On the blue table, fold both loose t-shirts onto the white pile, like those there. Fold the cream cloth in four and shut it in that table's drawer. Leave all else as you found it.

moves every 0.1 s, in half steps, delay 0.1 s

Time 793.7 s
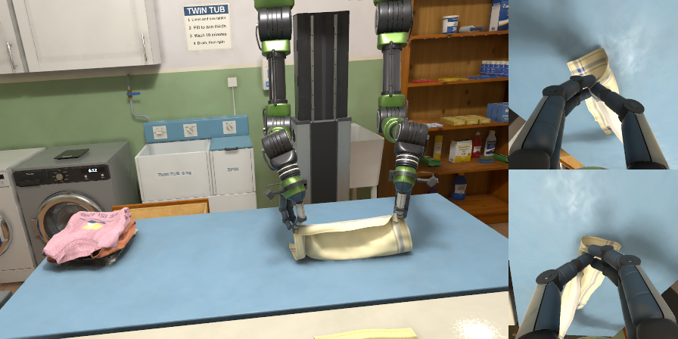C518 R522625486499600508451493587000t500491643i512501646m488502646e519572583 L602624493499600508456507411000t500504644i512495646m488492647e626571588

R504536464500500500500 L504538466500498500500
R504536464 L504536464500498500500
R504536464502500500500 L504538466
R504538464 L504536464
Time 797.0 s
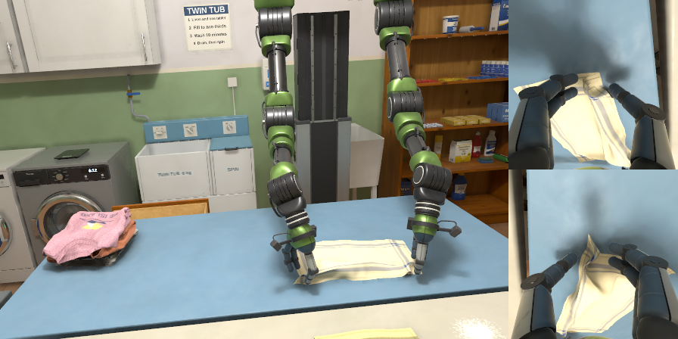C518 R523646461499599512452489587044t500469645i512530646m488530647e519559551 L605646466499599512458510410044t500531645i512470646m488470646e623553554

R500492496 L505494492m500501500
R498492496 L505492492
R498492496 L505492492
R498492498 L505494494
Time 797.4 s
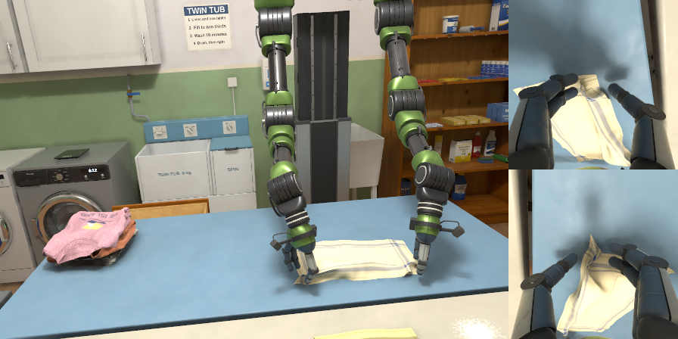C518 R523645460499599512452489587043t500469645i512530646m488530647e519558550 L606646464499599512458510410043t500531645i512470646m488470646e623551552

R500492498 L505492492
R500494500
hold
hold
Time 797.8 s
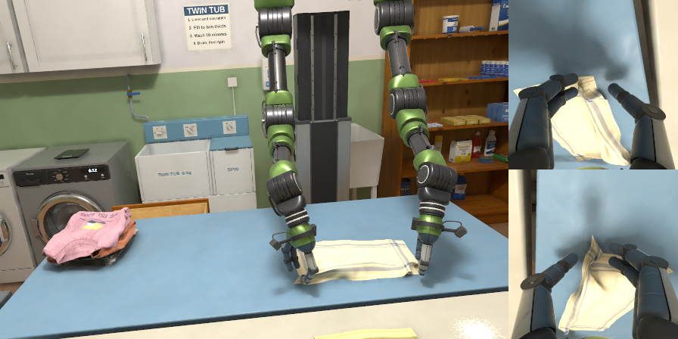C518 R523644459499599512452489587043t500469645i512530646m488530647e519558550 L606645463499599512458510410043t500531645i512470646m488470646e624550550

hold
hold
hold
L502496504
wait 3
R500484502498496500500 L504482504500502500500
R500468502498492500500 L503466506498506502500
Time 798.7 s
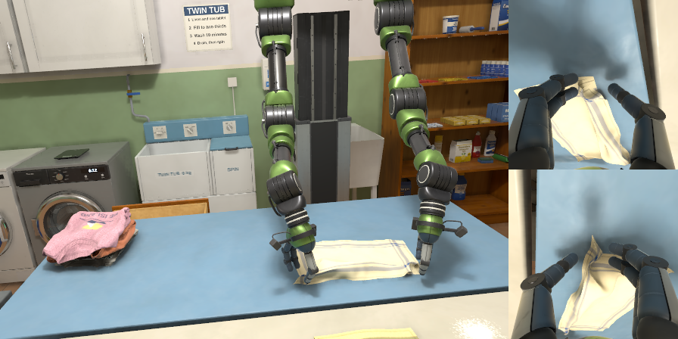C518 R523644459499599512452489587043t500469645i512530646m488530647e519558550 L606644463499599512458510410043t500531645i512470646m488470646e624550551

R500444504496488500500 L505442507496508502500
R502426504494482497500 L507424511494512501500
R504418504492476497500 L506414515492518501500
R504416502492468497500 L504414523492526501500
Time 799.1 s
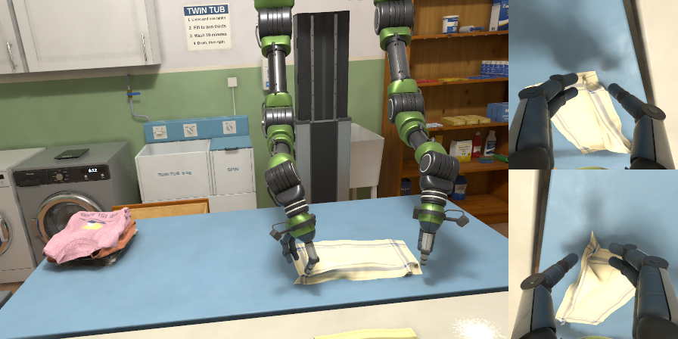C518 R523634459499600509444492582043t500469645i512530646m488530647e518560554 L607634464499600509452507413043t500531645i512470646m488470646e625557559

R508420499492464497500 L500420536494530501500
R515426496492460497500 L497426548494534501500
R521432492492460499500 L495432560496534502500
R525436491494460499500 L494436570496534502500
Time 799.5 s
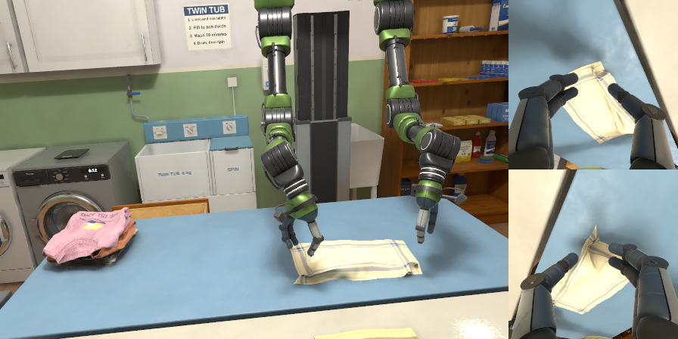C518 R525622458499600504428497569043t500469645i512530646m488530647e518561555 L607622470500600505438503422043t500531645i512470646m488470646e627562568

R529440493494460499500 L494440576496534502500
R531442493494462497500 L493444580494534501500
R533444494494460497500 L489446579496536502500
R533446494494460497500 L487448579496536502500
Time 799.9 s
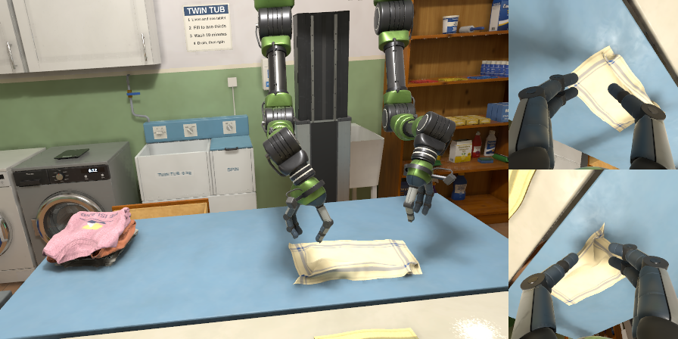C518 R529613457499600500415499552043t500469645i512530646m488530647e519560553 L606613482500600501424500435043t500531645i512470646m488470646e628568578

R537448496494458499500 L484450577498538502500
R538452498496458500500 L480454576498540504500
R542452499496456500500 L476454576500540504500
R544454499498458500500 L469456577500540504500
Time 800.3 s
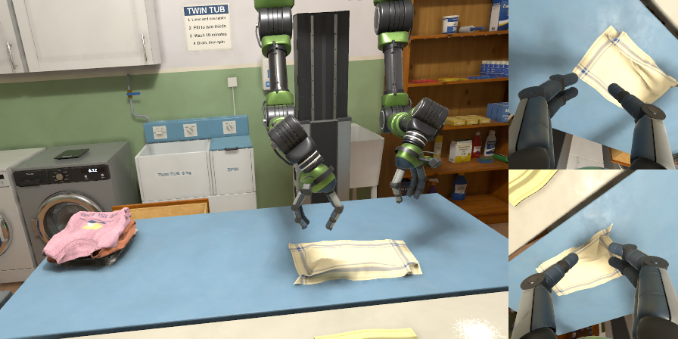C518 R535605456500600497405501531043t500469645i512530646m488530647e520557549 L603605494498600499412498453043t500531645i512470646m488470646e628570586

R548458499498458500500 L465458577500540504500
R548462499498458502500 L462462574500540504500
R544468499498462502500 L462470568500534504500
R538474500498468500500 L468476557502528504500
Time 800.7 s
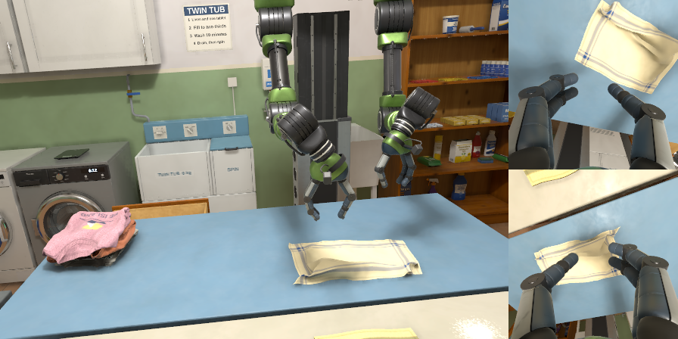C518 R543599455500600496400500508043t500469645i512530646m488530647e523554545 L597599505496600499404496473043t500531645i512470646m488470646e628572592

R530480501500476500500 L475482546502522504500
R522486502500484500500 L480486534502516502500
R514492502500490500500 L488492521500510502500
hold
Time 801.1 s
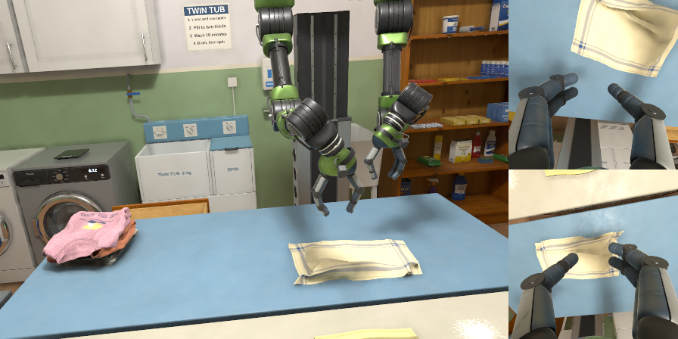C518 R547597455500600495400500497043t500469645i512530646m488530647e524552543 L593596511495600500402495483043t500531645i512470646m488470646e628572594

L497498506
L500498504
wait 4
L500500500
hold
hold
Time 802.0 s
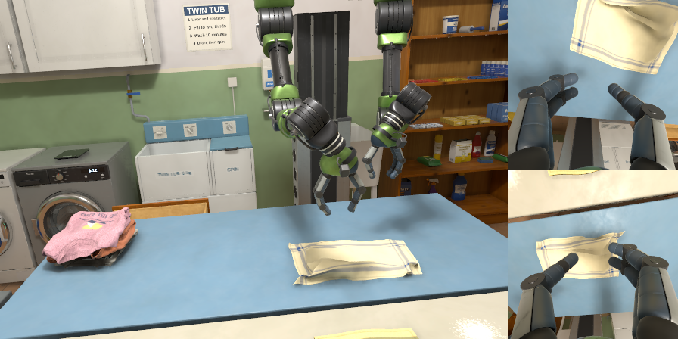C518 R547597455501600495400500496043t500469645i512530646m488530647e524552543 L593596512494600500401494484043t500531645i512470646m488470646e628572595

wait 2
R500500502 L502502502
R500510502e500510496 L502512502e498512496
R500526502e500526496 L502528502e498528496
R500544502e500542498 L500546502e498544496
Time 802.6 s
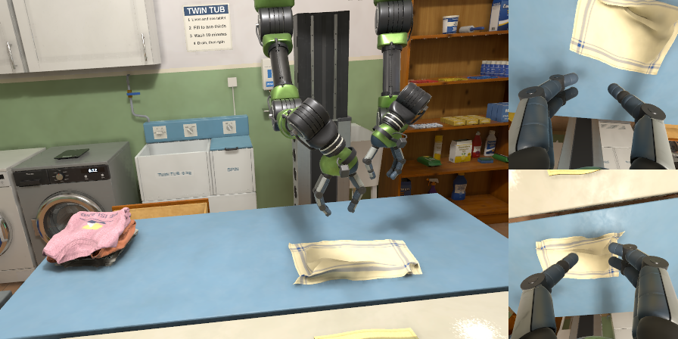C518 R547598455501600495400500496043t500469645i512530646m488530647e524554543 L593598511494600500401494484043t500531645i512470646m488470646e628574595

R502560502e500552498 L500560502e500552498
R502566502e500554498 L500566502e500556500
R502564502e500556498 L500564504e500556500
R500558504e500554498 L502558504e500556498
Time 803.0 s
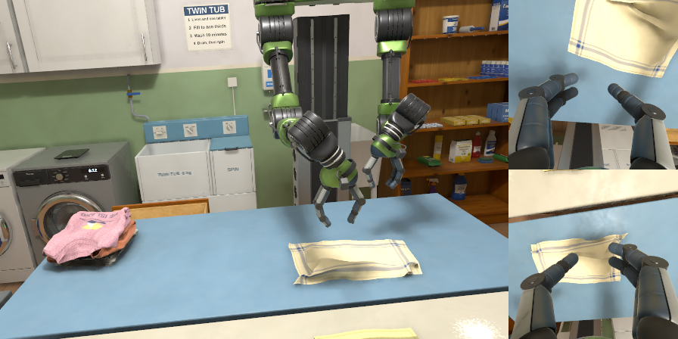C518 R547607455501600495400500496043t500469645i512530646m488530647e524563543 L593607511494600500401494484043t500531645i512470646m488470646e628582595

R500554504e500554498 L502554504e498556496
R500552504e500554496 L500552502e499556494
R500554502e500554496 L500554502e499556494
R500554502e500554496 L500556502e499556494
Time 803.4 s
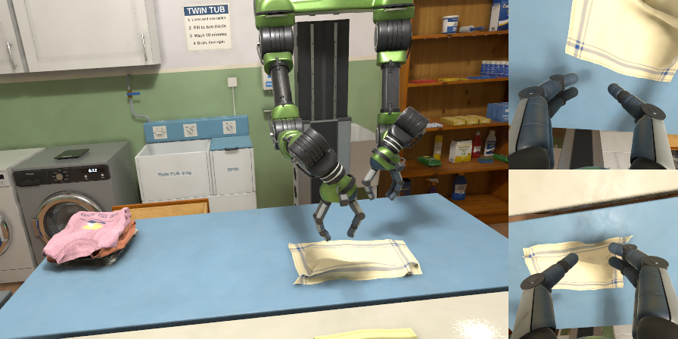C518 R547616455501600495400500496043t500469645i512530646m488530647e524572543 L593616512494600500401494484043t500531645i512470646m488470646e628592595

R500554502e500554496 L500556502e498556496
R500554502e500554496 L500556502e498556496
R502548502e500554496 L500548502e499556494
R502536502e500548496 L502536502e499550492
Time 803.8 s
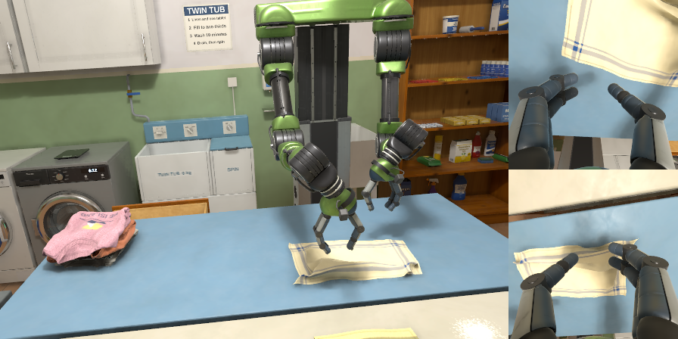C518 R547626455501600495400500496043t500469645i512530646m488530647e524581543 L593625511494600500401494484043t500531645i512470646m488470646e628601595

L502520502
hold
hold
hold
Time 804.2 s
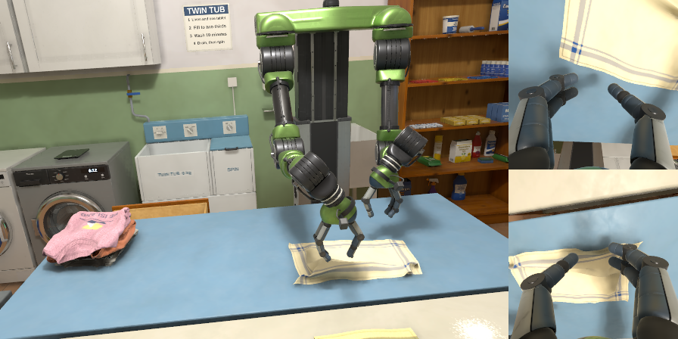C518 R547629455501600495400500496043t500469645i512530646m488530647e524585543 L593629511494600500402494484043t500531645i512470646m488470646e628605594

Rt500498500i500501500m500501500 Lt500501500i500499500m500499500
R509500507t500490500i500510500m500510500 L496504500500502498500t500510500i500491500m500491500
R519502510t500487500i500513500m500513500 L490508497500504498500t500514500i500487500m500487500
R536504516502498502500 L484514496500506498500t500512500
R546506519 L479520494500508498500
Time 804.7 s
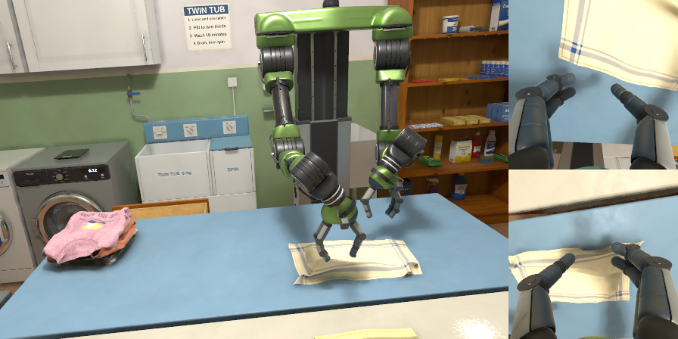C518 R549629456501600495400500496062t500460645i512539646m488539647e525585544 L592630511495600500401495485061t500540645i512462646m488462647e627605594

R556508520502496502500 L477524493500508498500
R560510521502498502500 L477526491500508496500
R560514521504498502500 L479526492498510496500
R560516523504498502500 L479528494498510496500
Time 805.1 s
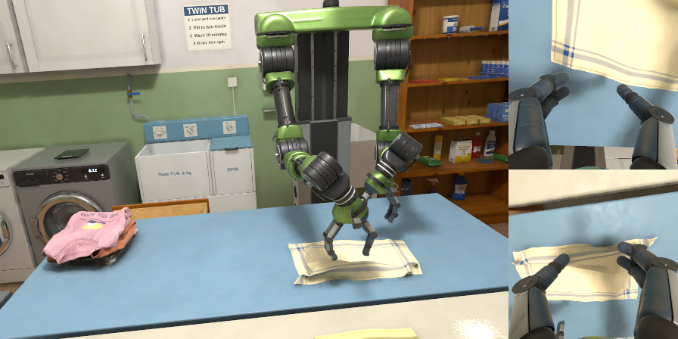C518 R558631459499600497400499495069t500456645i512543646m488543647e529586545 L589634510497600500401497489069t500544645i512458646m488458646e626604592

R558520520504496502500 L481528494498510498500
R558520520 L483528494500510498500
R558522518502496502500 L485528494500510498500
R559524516502496502500 L487528495500510496500
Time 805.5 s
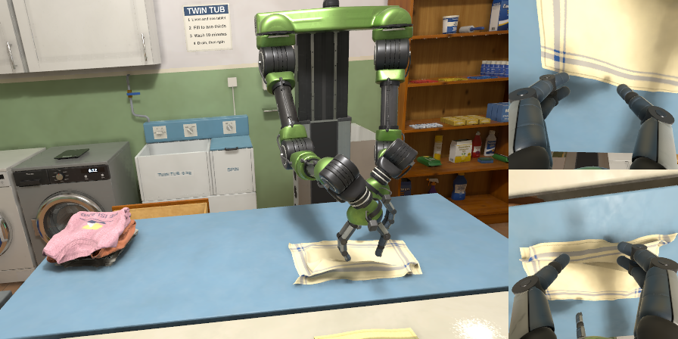C518 R567634462498600499400498493069t500456645i512543646m488543647e533586546 L585638508499600500400499495069t500544645i512458646m488458646e625604590

R559526514 L488530497
R555526514 L490530497
R553530514 L492530497
R551532514500500500500 L494530497
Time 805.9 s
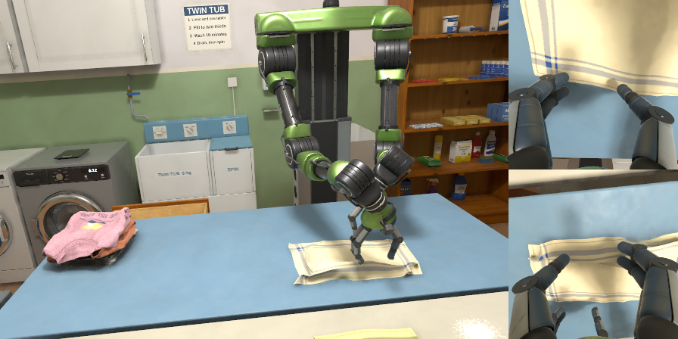C518 R576638464497600499400497491069t500456645i512543646m488543647e537586546 L584643507500600501400500498069t500544645i512458646m488458646e624603589

R545532511 L496526500
R535528508 L496522500
R528522505 L498516502
R520518504 L498512502
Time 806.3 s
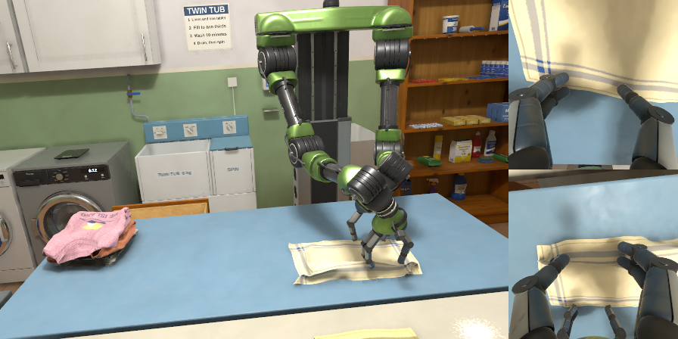C518 R583644465496600500400496491069t500456645i512543646m488543647e540585546 L583647507500600501400500498069t500544645i512458646m488458646e624603589

hold
hold
hold
hold
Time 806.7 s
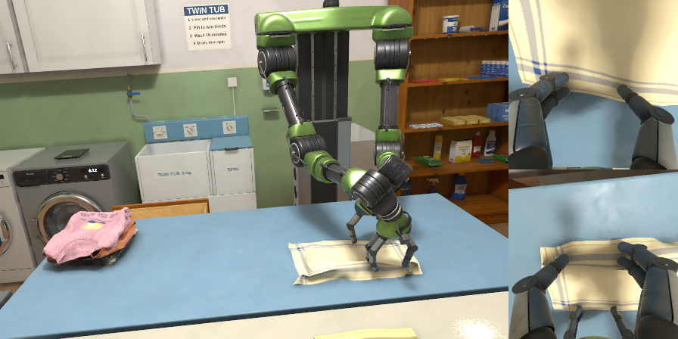C518 R585646465497600500400497491069t500456645i512543646m488543647e541584546 L583649507500600501400500499069t500544645i512458646m488458646e624603589

R500500504
R500504504 L500500498
R500508504 L500500496
R500512504 L501500494498500500500
R500514504 L501500494
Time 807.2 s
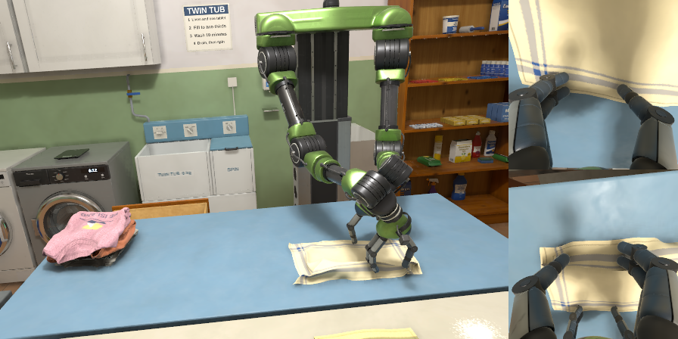C518 R585647465497600500400497491069t500456645i512543646m488543647e541585546 L583649506500600500400500499069t500544645i512458646m488458646e624603589

R500514504 L501502494
R500514504 L500502496
R500510504 L500502496
R500506504
